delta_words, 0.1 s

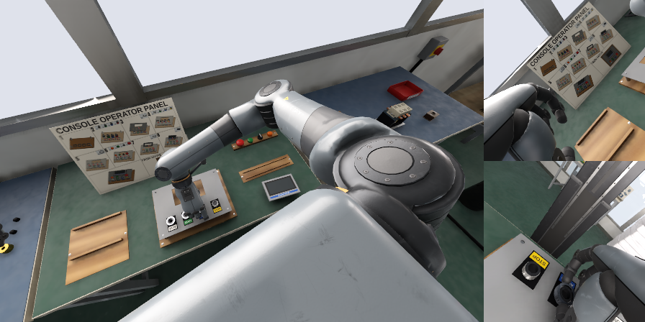R -158 659 207, -1 100 -2, 40 -1 -92, 15, tips 17 27 108, 26 71 109, 6 44 75, -13 40 66. L -531 425 29, 0 100 0, 14 0 -99, 19, tips 18 -21 108, 26 -70 109, 6 -44 75, -13 -40 67. Base. Head -33 57. Camera 716, 0 84 54, 100 0 0

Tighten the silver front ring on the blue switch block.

R right 1 near 3 ccw 9 tipright 1 close 1t500500500i500500500m500500500r500500500 L near 1 tipaway 0 open 1t501500500i500500500m500500500r500500500 B500500500 E500500
